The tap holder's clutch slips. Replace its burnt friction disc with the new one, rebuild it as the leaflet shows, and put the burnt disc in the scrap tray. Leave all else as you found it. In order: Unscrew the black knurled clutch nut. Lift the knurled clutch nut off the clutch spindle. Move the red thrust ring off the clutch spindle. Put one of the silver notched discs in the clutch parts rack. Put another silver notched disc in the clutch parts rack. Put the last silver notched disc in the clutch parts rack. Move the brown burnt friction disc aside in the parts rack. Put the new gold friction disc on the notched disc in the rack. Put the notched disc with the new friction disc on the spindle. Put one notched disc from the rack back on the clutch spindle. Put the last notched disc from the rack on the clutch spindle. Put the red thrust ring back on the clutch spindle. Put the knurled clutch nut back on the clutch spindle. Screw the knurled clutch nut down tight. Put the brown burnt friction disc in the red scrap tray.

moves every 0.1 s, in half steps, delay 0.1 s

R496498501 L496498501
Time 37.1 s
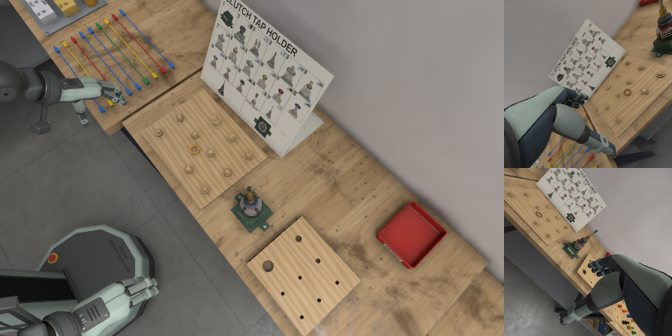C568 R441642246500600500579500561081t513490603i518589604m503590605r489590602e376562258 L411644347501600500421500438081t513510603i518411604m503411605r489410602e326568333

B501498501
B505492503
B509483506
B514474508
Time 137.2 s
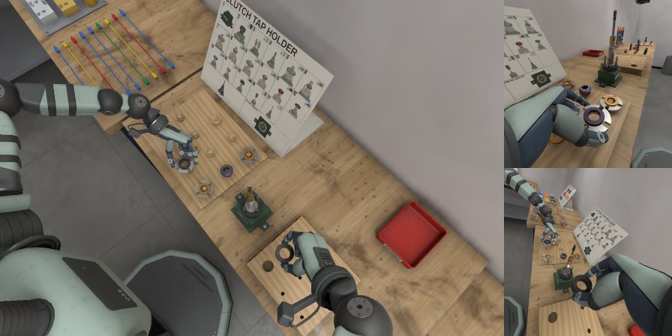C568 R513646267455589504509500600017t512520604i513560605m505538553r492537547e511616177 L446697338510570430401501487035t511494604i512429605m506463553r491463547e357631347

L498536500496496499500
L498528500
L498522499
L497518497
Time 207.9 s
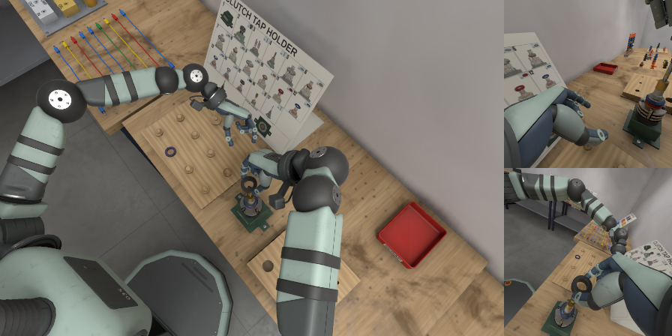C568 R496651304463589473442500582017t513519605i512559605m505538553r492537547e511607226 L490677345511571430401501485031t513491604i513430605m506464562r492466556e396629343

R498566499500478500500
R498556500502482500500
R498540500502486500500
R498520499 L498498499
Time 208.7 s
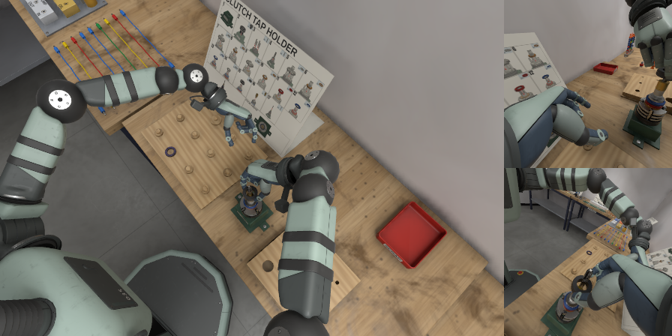C568 R496666304468589468430501571017t512519605i512559605m505538553r492537547e512611233 L490677345511571430401501485031t513491604i513430605m506464562r492466556e396629343

hold
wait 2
Rt501520494
R499498496 L499498496
hold
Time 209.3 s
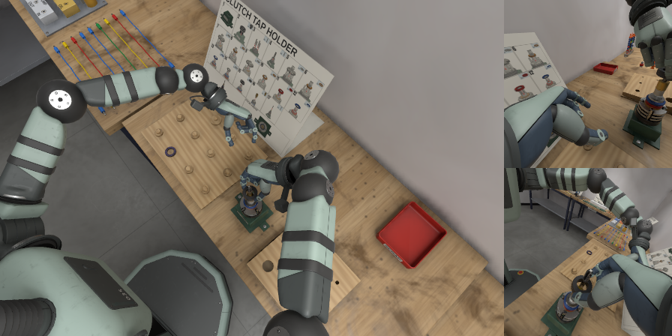C568 R496666304468589468430501571017t512519605i512559605m505538553r492537547e512611233 L490677345511571430401501485031t513491604i513430605m506464562r492466556e396629343

hold
hold
R498508500498500500500
R496516501496500499500
R496516499
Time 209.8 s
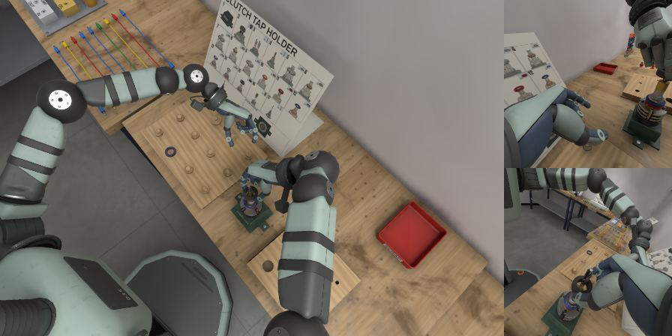C568 R496666304468589467430501571017t512519604i512559605m505538553r492537547e512611233 L490677345511571430401501485031t513491604i513430605m506464562r492466556e396629343

R498516499
R498520499
R500526498
R500530498
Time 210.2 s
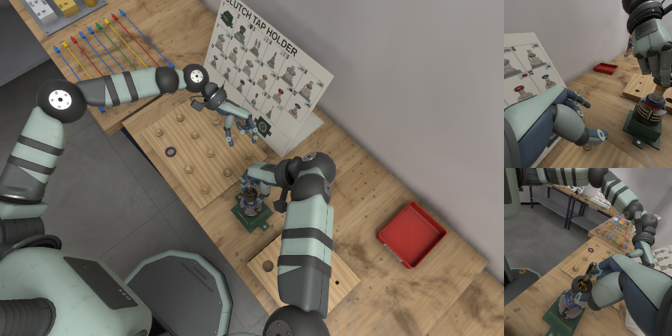C568 R496670304469589466430502571017t512519604i512559605m505538553r492537547e512613235 L490677345511571430401501485031t513491604i513430605m506464562r492466556e396629343

R500530498
R498524499
R498516499
hold
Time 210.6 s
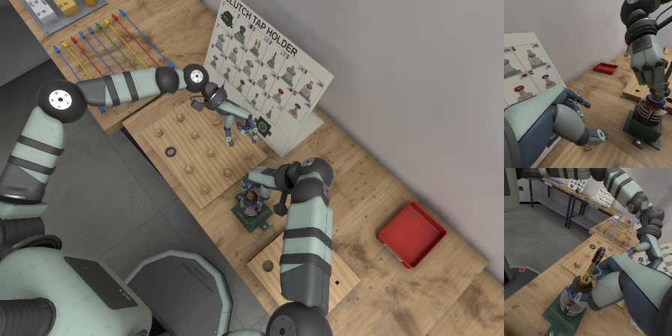C568 R496677304469589466430502571017t512519604i512559605m505538553r492537547e513615236 L490677345511571430401501485031t513491604i513430605m506464562r492466556e396629343

hold
hold
R501502498502512501500
R503504495503528505500
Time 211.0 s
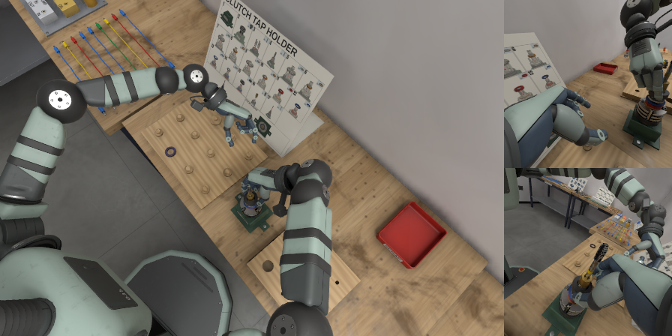C568 R496678304469589466430502571017t512519604i512559605m505538553r492537547e513615236 L490677345511571430401501485031t513491604i513430605m506464562r492466556e396629343

R504502493503554503500
R504498491500580502500
R504496489500602500500
R502496489500614500500e519524391
